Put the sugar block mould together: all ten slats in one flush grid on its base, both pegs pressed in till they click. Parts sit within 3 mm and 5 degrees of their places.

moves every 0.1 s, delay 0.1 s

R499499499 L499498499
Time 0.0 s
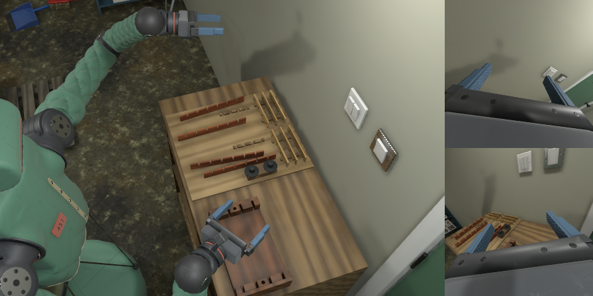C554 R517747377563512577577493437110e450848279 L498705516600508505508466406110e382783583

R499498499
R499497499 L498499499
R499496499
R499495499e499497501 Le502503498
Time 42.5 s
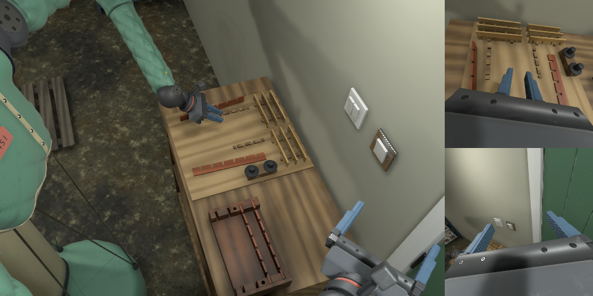C554 R566647322563512577577493437110e450734261 L497796506579560512515500401025e383696580

L485500550500482500500
L486506544501484500500
L489515531501488500500e503503499
L494519519500493500500
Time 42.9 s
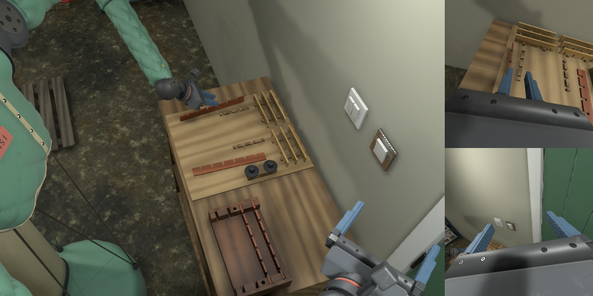C554 R566647322563512577577493437110e450734261 L492798523575560528535500406025e379692582

L498515507500497500500
L498509500
L499503498
hold
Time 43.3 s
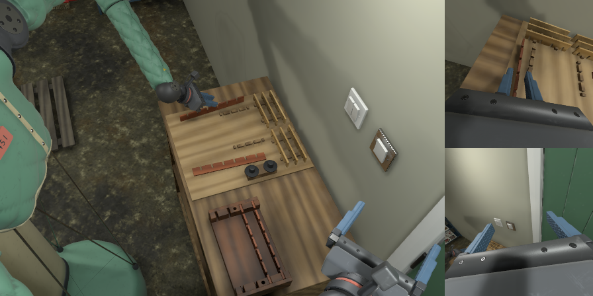C554 R566647322563512577577493437110e450734261 L491804527573560531539500408025e380695581

hold
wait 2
L499498499
L499498498
hold
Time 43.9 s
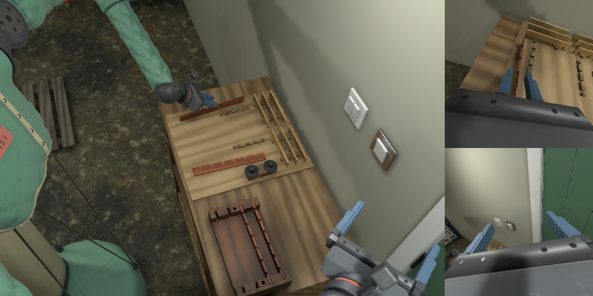C554 R566647322563512577577493437110e450734261 L491805526573560531539500408025e380695581

hold
hold
L499505499
L499512499
L499513499
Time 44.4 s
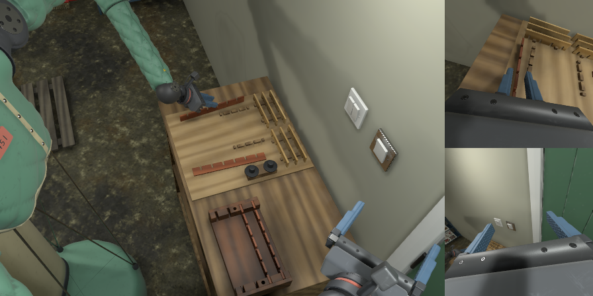C554 R566647322563512577577493437110e450734261 L491805526573560531539500408025e381696581

L499510500
L499505499
hold
L499498499
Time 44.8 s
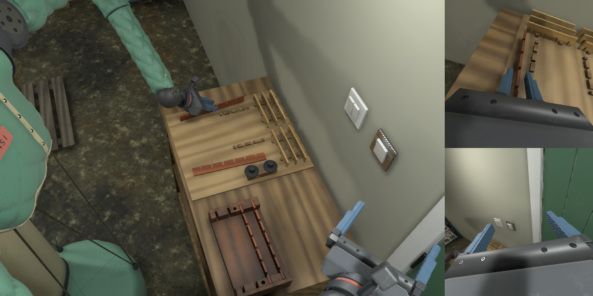C554 R566647322563512577577493437110e450734261 L491811526573560531539500408025e382699580

L499498499500500500474
hold
hold
hold
hold
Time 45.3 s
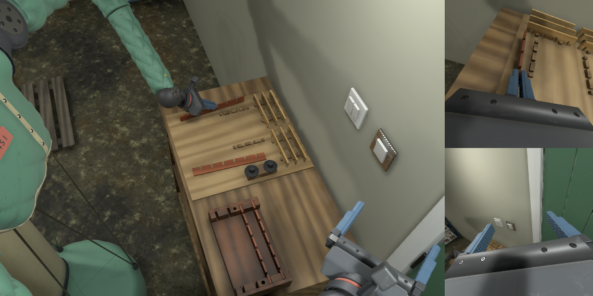C554 R566647322563512577577493437110e450734261 L491811526573560531539500408004e382699580

hold
L499493499
L499483499
L499469498
L500456495500502500500
